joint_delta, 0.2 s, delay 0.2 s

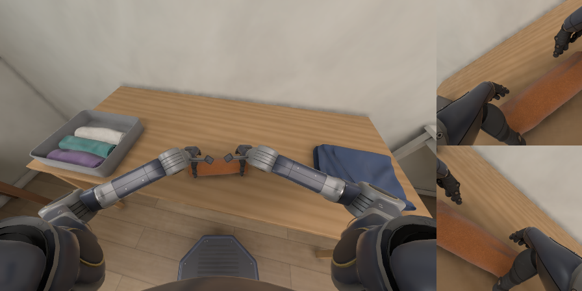R joints 50 55 -100 111 23 -72 65, 462 -99 851, 0 9 -100, 100 6 1, 96, tips 15 -11 123, 21 104 125, 3 105 126, -12 103 122, -27 98 105. L joints 51 50 -98 113 19 -76 64, 453 96 852, 1 -9 -100, -100 4 -1, 96, tips 15 11 123, 21 -104 125, 4 -105 125, -13 -104 121, -28 -102 104. Torso joints 570. Base. Head 0 52. Camera 109 0 1425, 62 0 -79, 0 -100 0

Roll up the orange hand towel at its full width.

R515470461469459541503500t500499500i500502499m500501500r500504499l499506497 L517479454469462546513500t500501500i500499500m500499500r501497500l500497499 B500500500 E501500
